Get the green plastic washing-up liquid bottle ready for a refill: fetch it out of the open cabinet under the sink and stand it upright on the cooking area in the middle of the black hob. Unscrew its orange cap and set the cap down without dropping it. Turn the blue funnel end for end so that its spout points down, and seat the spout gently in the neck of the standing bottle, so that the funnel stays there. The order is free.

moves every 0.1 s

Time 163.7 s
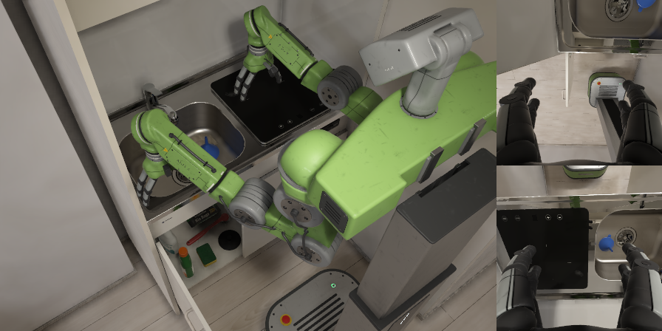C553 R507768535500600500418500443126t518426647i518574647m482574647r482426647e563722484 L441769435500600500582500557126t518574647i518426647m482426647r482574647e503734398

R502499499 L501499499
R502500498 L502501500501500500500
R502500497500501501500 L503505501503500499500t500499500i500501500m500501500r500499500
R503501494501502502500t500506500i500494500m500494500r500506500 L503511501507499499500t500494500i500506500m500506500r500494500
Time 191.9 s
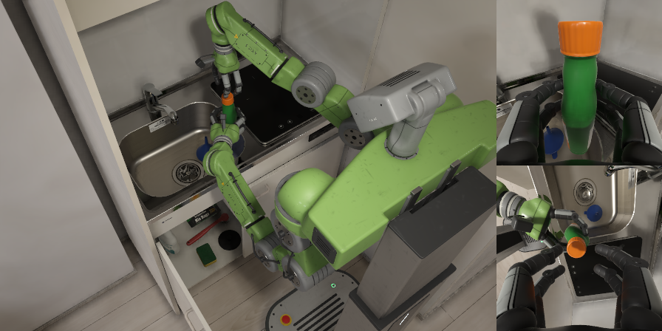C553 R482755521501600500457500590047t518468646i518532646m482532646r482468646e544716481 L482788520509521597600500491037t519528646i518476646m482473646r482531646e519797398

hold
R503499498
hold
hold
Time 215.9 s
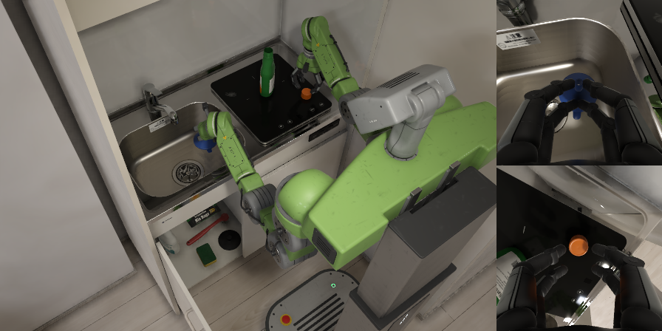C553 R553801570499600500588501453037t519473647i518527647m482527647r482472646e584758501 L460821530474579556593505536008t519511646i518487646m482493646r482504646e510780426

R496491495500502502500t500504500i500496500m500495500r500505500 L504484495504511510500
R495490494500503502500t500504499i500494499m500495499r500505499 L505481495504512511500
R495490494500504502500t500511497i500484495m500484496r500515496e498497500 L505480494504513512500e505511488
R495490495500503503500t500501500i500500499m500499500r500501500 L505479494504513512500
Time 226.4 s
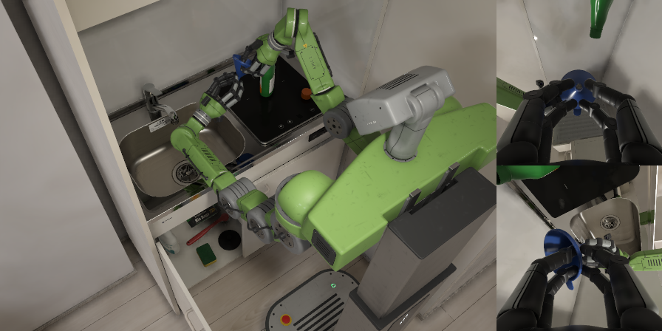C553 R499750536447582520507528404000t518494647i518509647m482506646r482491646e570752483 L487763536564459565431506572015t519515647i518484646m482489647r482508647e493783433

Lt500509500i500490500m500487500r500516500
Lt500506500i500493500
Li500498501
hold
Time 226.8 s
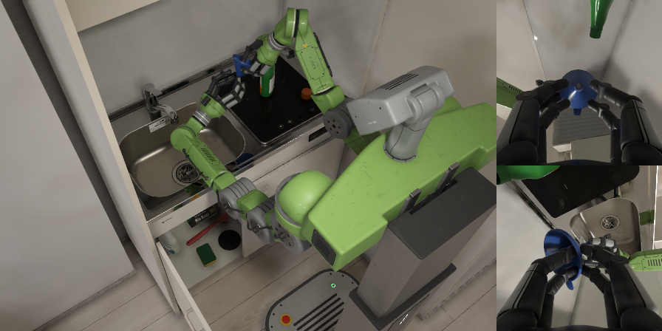C553 R499750536447582520507528404000t518494647i518509647m482506646r482491646e570752483 L487763536564459565431506572030t519523647i518476647m482477647r482522647e493783433

Li500501500
L500500498
L498502496
R502498500 L494504492
R503495501 L490508487
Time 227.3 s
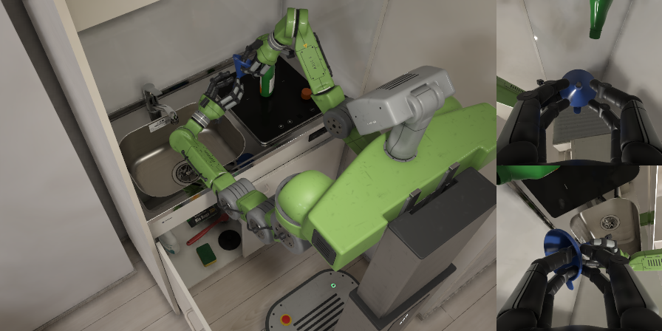C553 R499749536447582520507528404000t518494647i518509647m482506646r482491646e570752483 L486764534564460565431506572029t519523647i518477646m482477647r482523647e492783432

R505491505501501499500 L486511483
R507487510502502498500 L482512481
R508485517503503496500 L481513480
R509486524505505494500 L481514479
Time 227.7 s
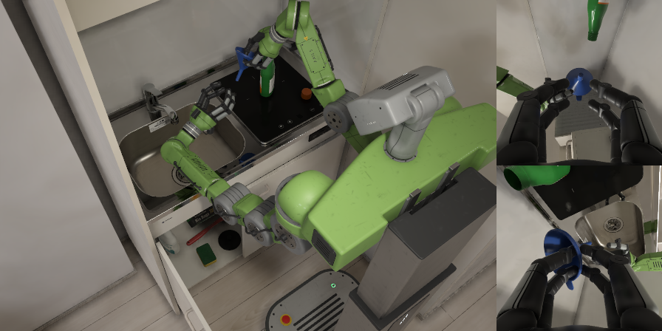C553 R502745541450583524505530405000t518494647i518509647m482506646r482491646e570746485 L478769526564459565431506572029t519523647i518477646m482477647r482523647e489784428

R509488528507508491500 L482514480
R509491530509509489500 L484511483
R507493529509509488500 L488508486
R506494527509510487500 L493505490
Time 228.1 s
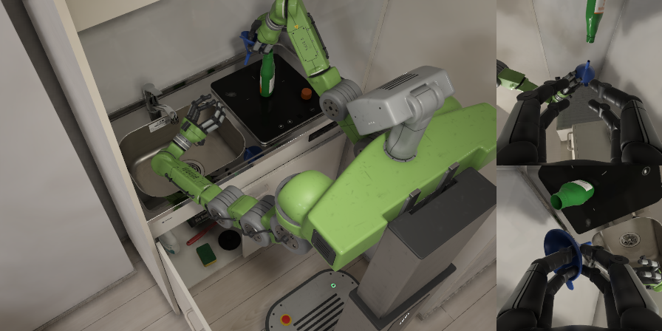C553 R505741555467586538500540409000t518494647i518509647m482506646r482491646e566737488 L471775519564459565431506572029t519523647i518477646m482477647r482523647e485783426

R505494524509510487500 L498502495
R505494521510509487500 L500500498
R507493519510508488500
R508493517509507489500
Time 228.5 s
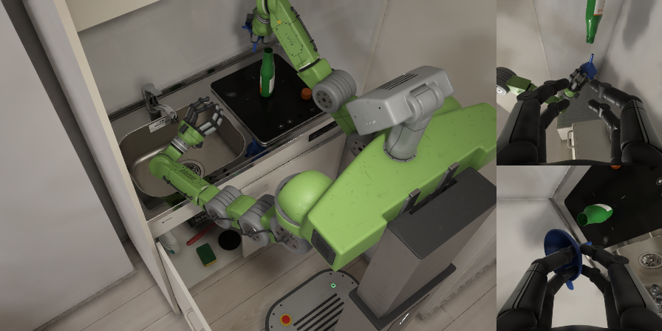C553 R508738566490584553497552415000t518494647i518509647m482506646r482491646e560729488 L469776518564459565431506572029t519523647i518477646m482477647r482523647e484783426

R508494514507505491500
R507496510505503494500
R505498505503502497500
hold
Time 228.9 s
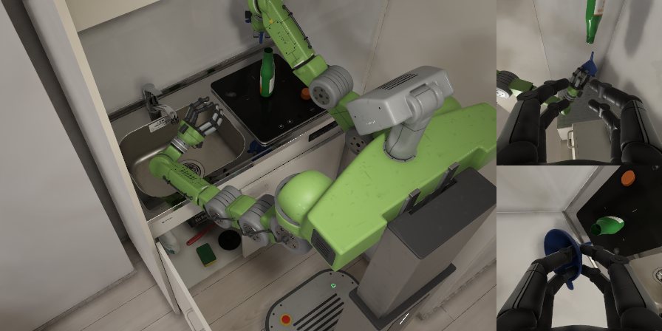C553 R510737571501581559498559419000t518494647i518509647m482506646r482491646e558726489 L469776518564459565431506572029t519523647i518477646m482477647r482523647e484783426

R501499499501500500500
hold
hold
hold
hold
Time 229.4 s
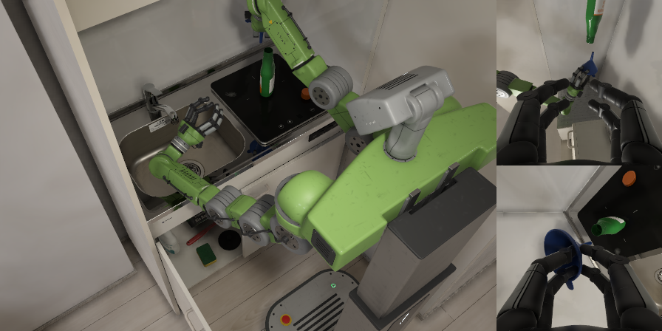C553 R510737571502580559498559420000t518494647i518509647m482506646r482491646e558727489 L469776518564459565431506572029t519523647i518477646m482477647r482523647e484783426

L503498499
Rt501512494i499482492m499486493r499514493
hold
L502499499
hold
R502500499
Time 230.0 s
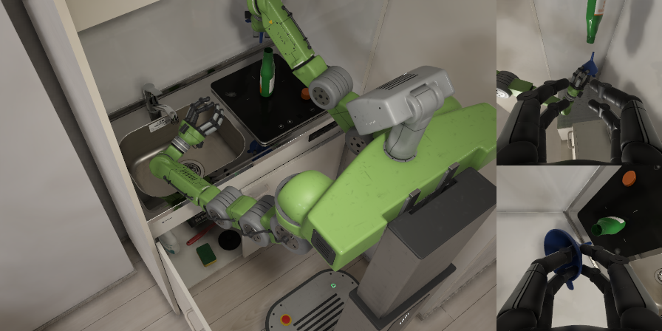C553 R510737571502580559498559420000t518494647i518508647m482506646r482492646e558727489 L470776518564459565431506572029t519523647i518477646m482477647r482523647e485783425

R504502499500500499500
R507504498500500498500
R510509498501500497500
R513514498501500497500
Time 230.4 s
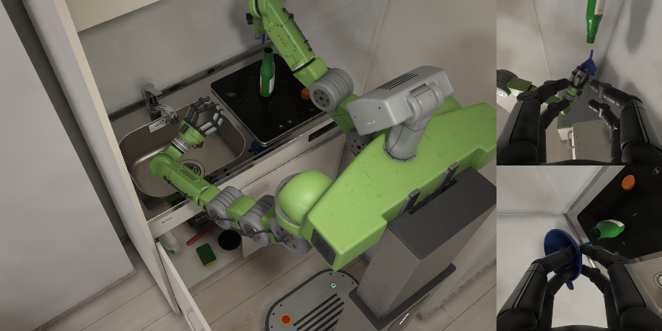C553 R512739571504580560499560420000t518494647i518508647m482506646r482492646e559729488 L470776518564459565431506572029t519523647i518477646m482477647r482523647e485783425

R512518498501500497500
R508519498500500497500
R505519498
R503519499
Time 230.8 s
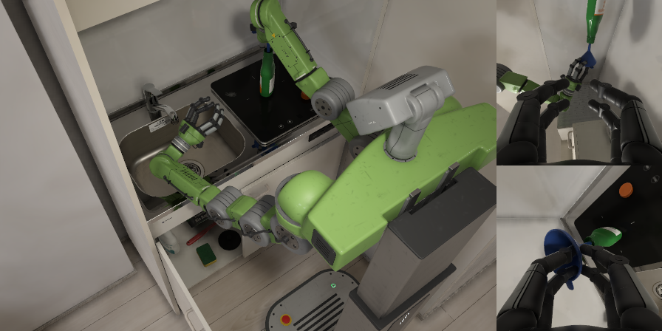C553 R516747570506580560502560420000t518494647i518508647m482506646r482492646e560737487 L470776518564459565431506572029t519523647i518477646m482477647r482523647e485783425

R502518499
R501515499i499482492m499486493r499514494
R501512499i499482492m499486493r499514494
R501510499i499482491m499486493r499514493
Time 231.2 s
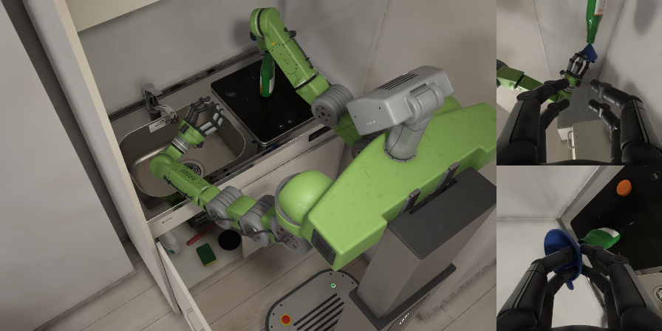C553 R516755570507580560502560420000t518494647i518508647m482506646r482491646e561742486 L470776518564459565431506572029t519523647i518477646m482477647r482523647e485783425

R501508499i499482491m499486493r499514493
R502506499i499482491m499486493r499514493
R502505499i499483491m499486493r499514493
Ri499483491m499486493r499514493
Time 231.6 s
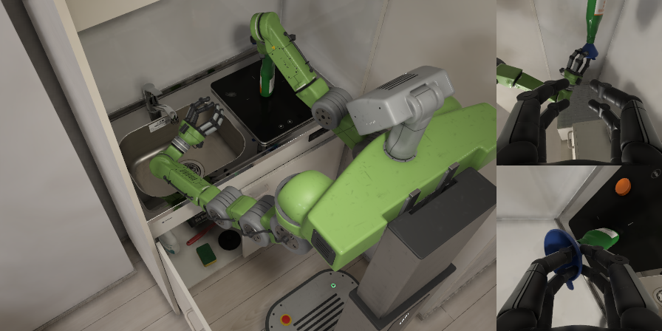C553 R516758570507580560502560420000t518494647i518508647m482506646r482492646e561745486 L470776518564459565431506572029t519523647i518477646m482477647r482523647e485783425

R501501499i499483492m499486493r499514494
Rt501509496i499487494m499489495r499511495
Rt500503499i500495499m500496499r500504499
Rt500499500i500501500m500501500r500499500
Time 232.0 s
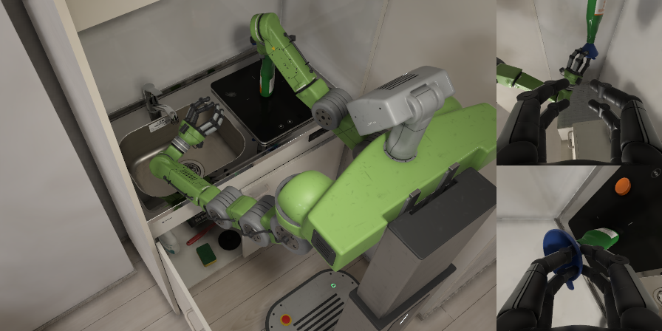C553 R516758570507580560502560420000t519494647i518509647m482507646r482491646e561745486 L470776518564459565431506572029t519523647i518477646m482477647r482523647e485783425

Rt500499500i500501500m500501500r500499500
Rt500498499i500501499m500502499r500498499
Rt500498499i500502499m500502499r500498499
Rt500493500i500505500m500506500r500494500
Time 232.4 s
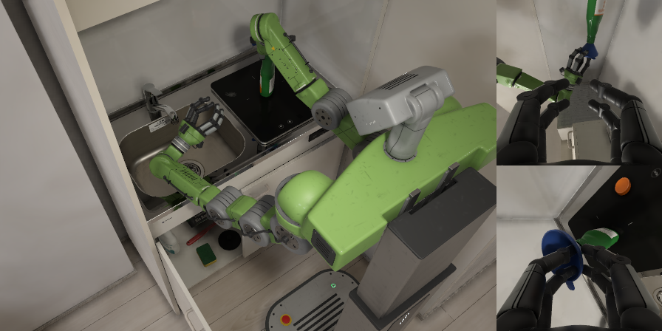C553 R516758570507580560502560420004t518491646i518511647m482509646r482489645e561745486 L470776518564459565431506572029t519523647i518477646m482477647r482523647e485783425

Rt500487500i500511500m500511500r500487501
Rt500486500i500512500m500514501r500486501
Rt500491500r500491501
Rr500497500
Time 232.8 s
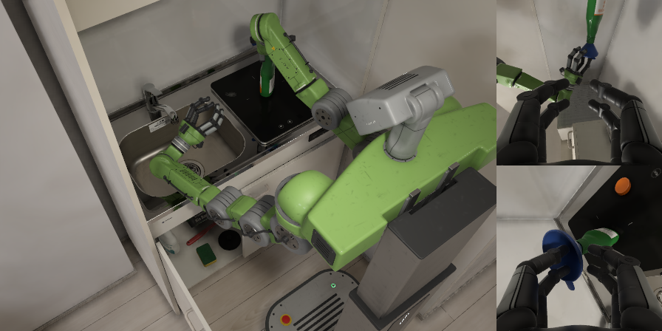C553 R516758570507580560502560420029t518477646i518522647m482522647r482476646e561745486 L470776518564459565431506572029t519523647i518477646m482477647r482523647e485783425

hold
hold
R501497498
R501494496
R501490492
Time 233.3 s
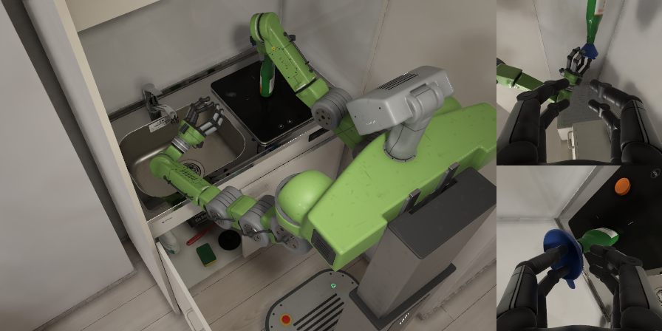C553 R516757570507580560502560420032t518476647i518524647m482524647r482476646e561744485 L470776518564459565431506572029t519523647i518477646m482477647r482523647e485783425

R500485488
R499480484
R500475481e497484492
R500475481e497483491
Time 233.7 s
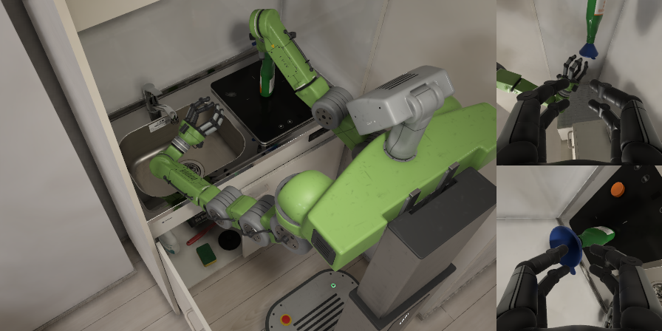C553 R515749563506579560502560420032t518476647i518524647m482524647r482476646e561740482 L470776518564459565431506572029t519523647i518477646m482477647r482523647e484783426

R499477482e498484493 Le498496502
R500484487e497489495
R500490492e497493498
R501495497e498496500
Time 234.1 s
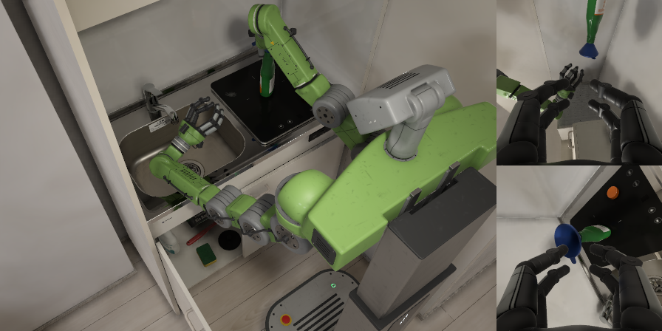C553 R514742558507579560502560420032t518476647i518524647m482524647r482476646e560735480 L470776518564459565431506572029t519523647i518477646m482477647r482523647e484782426

Re498498500
hold
hold
hold
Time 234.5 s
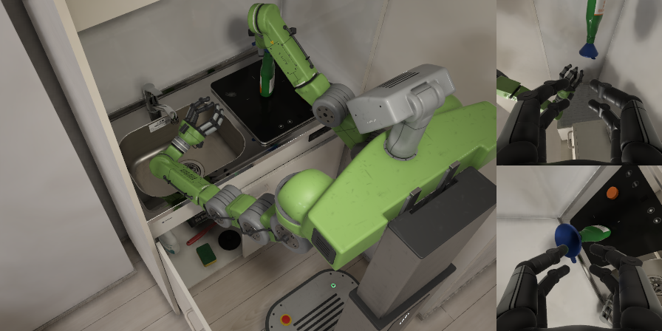C553 R514742558507580560502560420032t518476647i518524647m482524647r482476646e560735479 L470776518564459565431506572029t519523647i518477646m482477647r482523647e484782426

hold
hold
hold
hold
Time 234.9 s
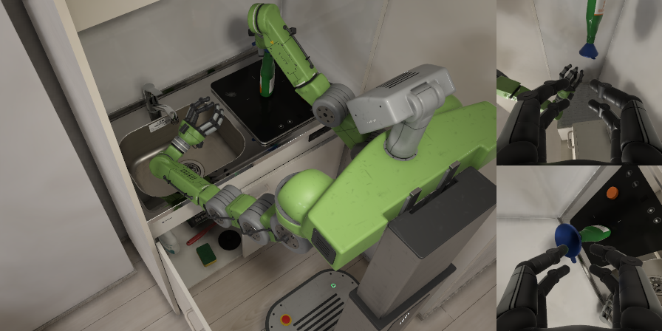C553 R514742558507580560502560420032t518476647i518524647m482524647r482476646e560735479 L470776518564459565431506572029t519523647i518477646m482477647r482523647e484782426

done
